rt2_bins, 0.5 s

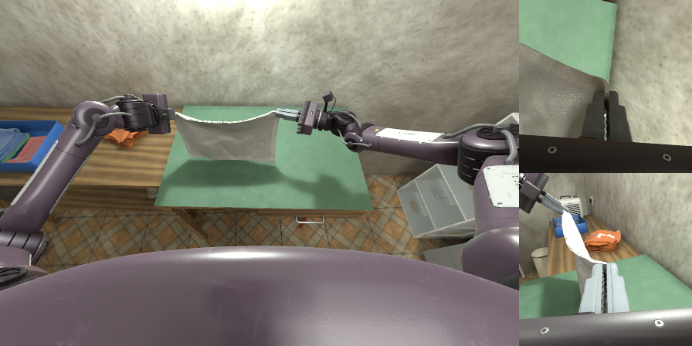R 633 -70 283, 31 95 -9, 95 -31 1, 3. L 626 299 289, 75 0 -67, 67 -1 75, 3. Base. Head 0 60. Camera 123 0 760, 50 0 -87, 0 -100 0

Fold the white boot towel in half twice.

0 118 127 115 126 125 131 255 119 128 116 128 128 128 255 128 128 128 128 128
